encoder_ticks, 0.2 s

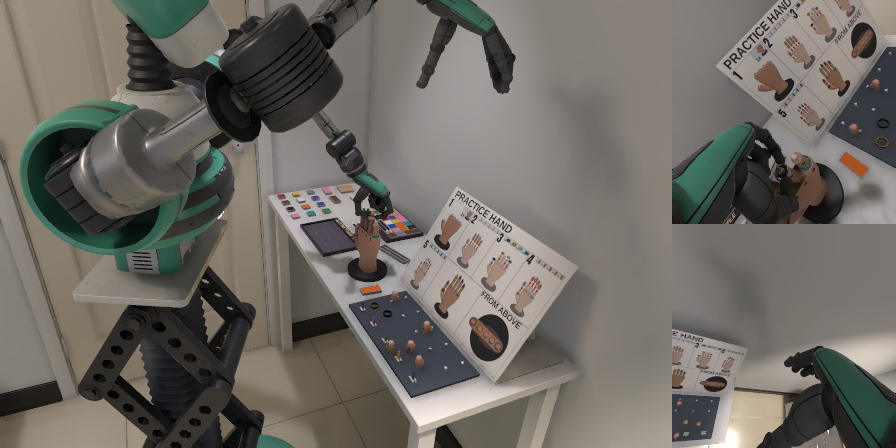R joints 123 16 -83 79 -96 95 -118, 491 14 630, 0 0 -100, 100 0 0, 96, tips 15 -12 123, 21 106 124, 4 106 125, -13 107 122, -28 104 102. L joints -17 110 -25 112 61 -13 52, 378 422 174, -9 -8 -99, -100 -1 9, 9, tips 17 -30 107, 18 -63 108, 6 -45 63, -10 -43 56, -22 -42 51. Torso joints 377. Base. Camera 336 -772 792, -4 88 -47, 100 5 1
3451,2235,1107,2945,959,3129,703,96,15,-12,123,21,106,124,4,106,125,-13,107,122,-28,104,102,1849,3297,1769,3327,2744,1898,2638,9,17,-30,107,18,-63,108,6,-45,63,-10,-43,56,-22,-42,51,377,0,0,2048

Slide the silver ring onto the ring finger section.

3448,2236,1106,2944,959,3127,702,96,15,-12,123,21,106,124,4,106,125,-13,107,122,-28,104,102,1627,3514,1826,3277,2903,2106,2691,0,18,-35,105,19,-59,106,6,-45,63,-10,-43,57,-22,-42,51,378,0,0,2048
